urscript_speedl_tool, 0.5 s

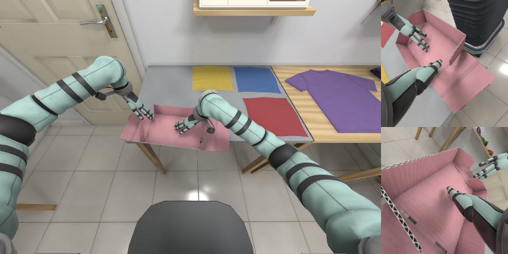R 16 509 312, 23 97 7, -96 22 16, 25, tips 47 87 63, 23 121 81, 4 129 86. L -262 447 366, -50 87 6, -86 -50 9, 25, tips 47 -87 62, 23 -121 81, 3 -128 88. Base. Head 0 45. Camera 1280, 0 84 54, 100 0 0

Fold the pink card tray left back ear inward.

speedl(in_tool([0.000, 0.000, 0.000, 0.00, 0.00, 0.00]), a=5) # right
rq_move(223) # right
set_thumb([0.000, 0.000, 0.000]) # right
set_index([0.000, 0.000, 0.000]) # right
set_middle([0.000, 0.000, 0.000]) # right
speedl(in_tool([-0.029, -0.063, -0.008, 0.11, 0.00, 0.00]), a=5) # left
rq_move(174) # left
set_thumb([0.000, 0.000, 0.000]) # left
set_index([0.000, 0.000, 0.000]) # left
set_middle([0.001, -0.004, -0.004]) # left
set_base([0.000, 0.000, 0.000])
set_head([0.00, 0.00])
